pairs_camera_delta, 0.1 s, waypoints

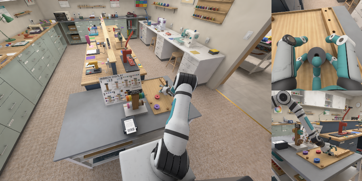R 327 -9 1151, -9 -10 99, 65 75 13, 57, tips 0 -53 147, 50 -17 147, 21 28 148, 13 -17 94, -34 -10 148. Base. Camera 844, 0 -70 -71

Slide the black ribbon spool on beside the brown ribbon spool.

position x=+0 y=-17 z=-17 grip=-15 thumb thumb_x=+0 thumb_y=+0 thumb_z=+0 index index_x=+0 index_y=+0 index_z=+0 middle middle_x=-7 middle_y=-3 middle_z=-2 ring ring_x=+0 ring_y=+0 ring_z=+0 little little_x=+6 little_y=+4 little_z=-2 | base forward=+0 left=+1 turn_left=+0.0
